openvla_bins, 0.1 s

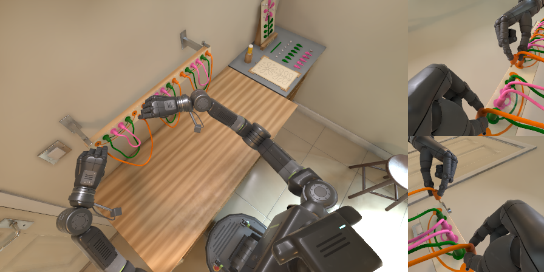R -225 -71 736, -87 19 46, -45 10 -89, 2, tips 15 34 124, 16 57 125, 7 45 62, -10 43 56, -22 42 51. L -338 51 674, -20 -52 83, -40 82 41, 2, tips 15 -33 124, 17 -56 126, 7 -45 63, -10 -42 56, -22 -42 51. Base. Camera 1100, -2 -48 -88

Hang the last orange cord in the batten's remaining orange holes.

126 128 132 129 128 129 0 128 128 128 128 128 128 128 128 128 128 128 128 128 128 128 126 128 132 128 128 127 1 128 128 128 128 128 128 128 128 128 128 128 128 128 128 128 128 128 128
